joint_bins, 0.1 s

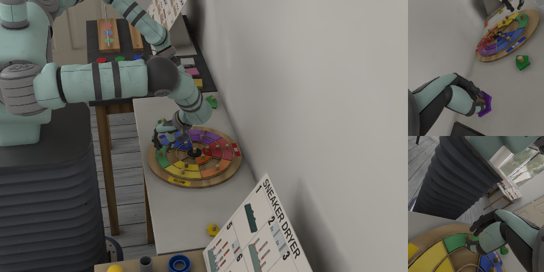R joints 100 23 -127 77 -26 59 41, 391 -26 66, -4 1 -100, -79 61 4, 19, tips 13 24 104, 20 55 105, 6 55 105. L joints 67 76 -94 94 118 -21 -29, 490 313 72, 2 0 -100, -69 72 -1, 6, tips 13 -29 105, 20 -47 105, 5 -48 105. Torso joints 283. Base. Camera 244 -1246 1051, 17 78 -61, 98 -20 3

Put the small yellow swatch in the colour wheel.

128 135 126 133 128 123 128 60 128 128 128 128 128 128 128 128 128 142 123 109 133 77 140 187 0 128 127 128 128 128 128 128 128 128 129 128 128 128
